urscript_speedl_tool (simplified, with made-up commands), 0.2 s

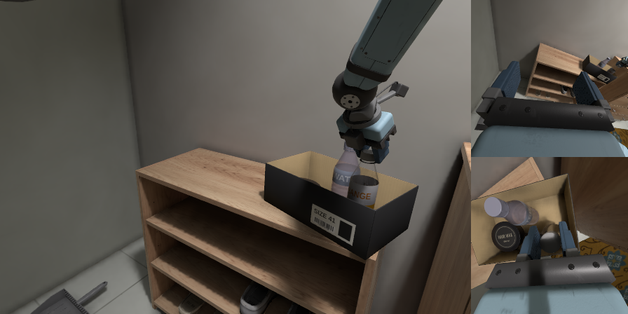R 304 188 573, 49 81 33, 55 1 -83, 33. L -677 63 569, 58 7 81, 80 -18 -56, 94. Camera 408, 0 34 94, 100 -1 0

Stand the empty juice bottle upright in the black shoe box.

right: speedl(in_tool([-0.034, 0.001, 0.046, 0.00, 0.00, 0.00]), a=5)
right: rq_move(170)
left: speedl(in_tool([0.000, 0.000, 0.000, 0.00, 0.00, 0.00]), a=5)
left: rq_move(0)
